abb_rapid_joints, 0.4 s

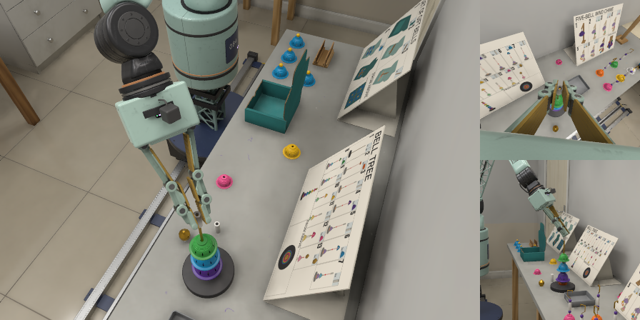R joints 71 37 93 52 25 104, 464 -903 309, 50 -39 -78, -62 -78 0, 13. Torso joints 94. Base. Camera 679 -1186 935, -24 55 -80, 92 39 -1
MoveAbsJ [70.9,36.8,92.7,52.5,25.5,104.1], vmax, fine, tool0;
g_MoveTo 12.8;
Set_torso [93.7];
Set_base [0.0,0.0,0.0];

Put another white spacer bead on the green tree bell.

MoveAbsJ [70.9,40.0,95.5,64.5,22.2,91.0], vmax, fine, tool0;
g_MoveTo 0.3;
